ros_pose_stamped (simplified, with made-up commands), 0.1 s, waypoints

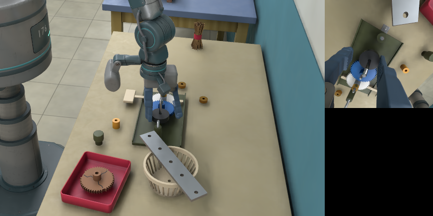R 553 -262 54, 1 -1 -100, -98 -22 -1, 63. Camera 656 -1173 771, -7 80 -60, 99 12 5
pose: {position: {x: 0.5533, y: -0.2622, z: 0.0539}, orientation: {x: 0.781, y: -0.625, z: 0.006, w: 0.002}}
gripper: {position: 0.0632}

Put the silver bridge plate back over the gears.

pose: {position: {x: 0.5513, y: -0.2630, z: 0.0543}, orientation: {x: 0.781, y: -0.625, z: 0.008, w: 0.003}}
